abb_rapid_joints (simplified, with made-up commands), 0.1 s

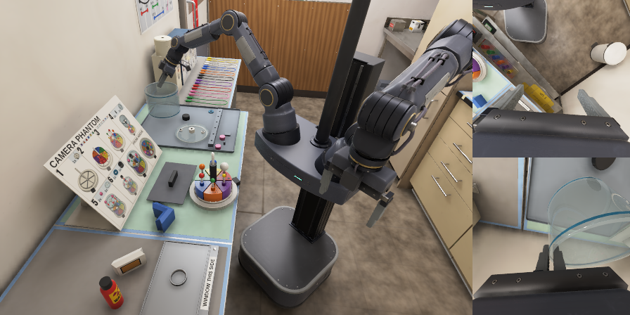R joints 86 32 19 66 14 45 -63, 295 -776 155, 50 -21 -84, 39 92 0, 7. L joints -17 5 -23 94 -18 80 -3, 397 322 308, 0 0 -100, 0 100 0, 110. Torso joints 575. Base. Camera 854 459 758, -52 -58 -63, -76 64 4
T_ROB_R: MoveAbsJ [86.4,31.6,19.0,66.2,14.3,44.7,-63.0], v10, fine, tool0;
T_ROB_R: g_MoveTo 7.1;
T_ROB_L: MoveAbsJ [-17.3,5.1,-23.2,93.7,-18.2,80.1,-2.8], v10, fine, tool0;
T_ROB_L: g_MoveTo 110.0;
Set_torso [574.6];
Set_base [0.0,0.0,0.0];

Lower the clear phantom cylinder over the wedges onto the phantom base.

T_ROB_R: MoveAbsJ [86.9,25.8,20.6,75.0,16.0,42.3,-63.8], v400, fine, tool0;
T_ROB_R: g_MoveTo 0.0;
T_ROB_L: MoveAbsJ [-17.3,5.2,-23.2,93.7,-18.2,80.0,-2.9], v10, fine, tool0;
